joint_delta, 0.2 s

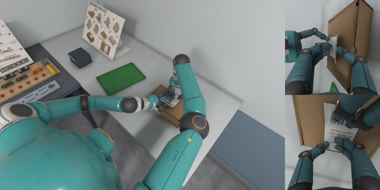R joints 96 27 -66 49 80 -98 -57, 602 -103 91, 0 -10 -99, -13 99 -10, 13, tips 0 -17 146, 12 12 145, -12 15 146. L joints 55 18 -46 112 6 -76 57, 527 -83 109, 78 -41 -47, -50 4 -87, 16, tips 0 18 145, 12 -15 147, -12 -15 147. Torso joints 476. Base. Camera 80 -233 759, 50 34 -80, 58 -81 2

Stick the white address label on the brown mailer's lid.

R494500495504495505502513t500500500i500518506m500508503 L504500502503502496499499t500499499i500500500m500500500 T499 B500500500
